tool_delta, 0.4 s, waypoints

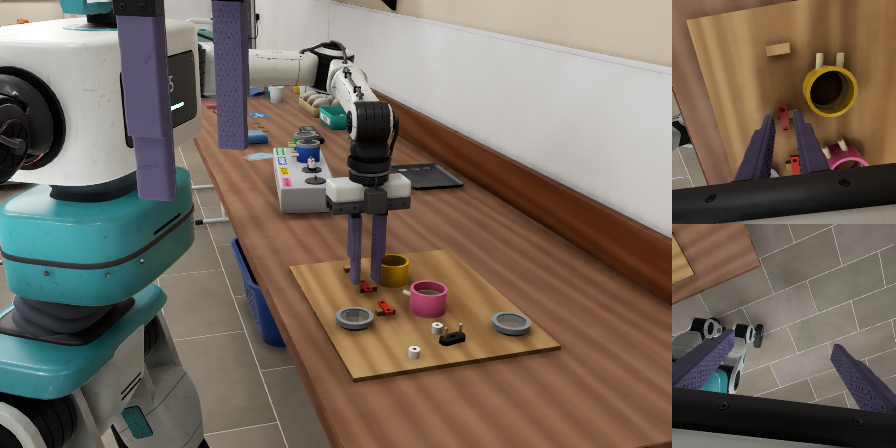R -101 139 515, 0 100 0, -23 0 -97, 128. L 56 490 1064, 0 100 0, 96 0 29, 25. Base. Camera 531, 0 35 94, 100 -1 0

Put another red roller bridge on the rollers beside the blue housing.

L500501512500500500483 B500500500
